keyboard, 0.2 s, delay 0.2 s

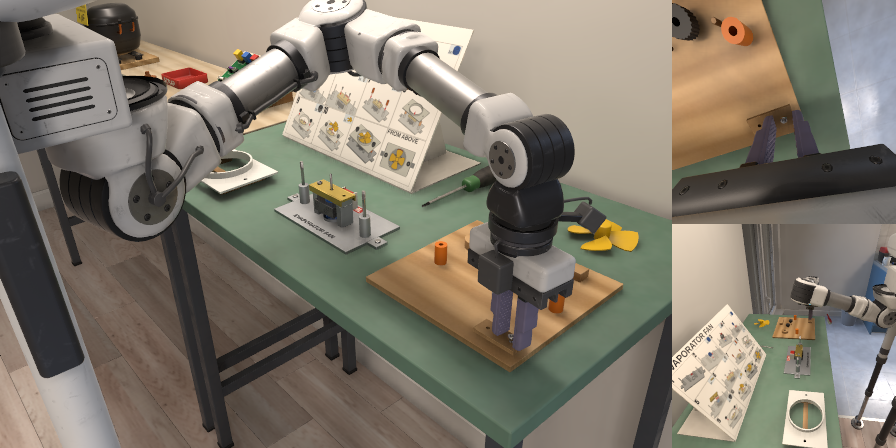R 178 461 558, 0 100 0, 51 0 -86, 23. Base. Camera 483, -3 48 88, 100 6 0

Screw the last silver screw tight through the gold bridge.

> x23
